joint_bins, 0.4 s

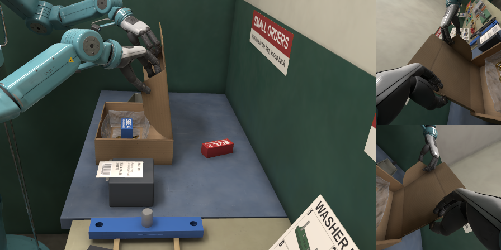R joints 19 32 -24 118 29 -48 -12, 519 -151 240, 55 6 -83, 59 68 44, 22, tips 13 26 124, 21 63 125, 4 65 125. L joints 38 30 -35 101 54 -50 -28, 557 99 242, 43 -18 -89, -44 82 -37, 21, tips 14 -27 124, 21 -63 125, 4 -65 125. Torso joints 378. Base. Camera 372 -1062 561, 24 87 -42, 97 -24 7

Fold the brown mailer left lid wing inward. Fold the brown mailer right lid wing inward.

102 87 140 136 66 129 158 58 127 127 128 128 128 128 128 128 128 101 105 142 151 51 120 200 58 128 129 128 128 127 129 128 127 128 128 128 128 128
